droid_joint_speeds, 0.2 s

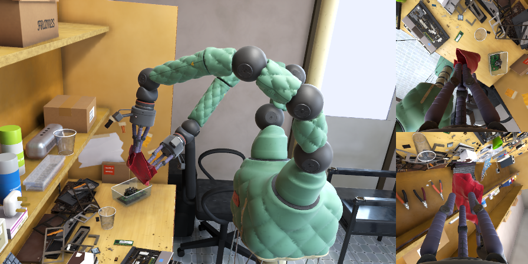R joints 16 -28 92 82 100 38 -165, 509 -100 250, 68 61 -40, -71 69 -15, 30. L joints -30 27 33 65 -31 65 -82, 567 -36 348, 15 12 -98, 81 -58 6, 3. Torso joints 317. Camera 593 1061 829, -20 -92 -35, -98 18 8

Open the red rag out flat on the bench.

[0.00, 0.00, 0.00, 0.00, 0.00, 0.00, 0.01, 0.66, 0.00, 0.00, 0.00, 0.00, 0.00, 0.00, 0.00, 1.00, 0.000]
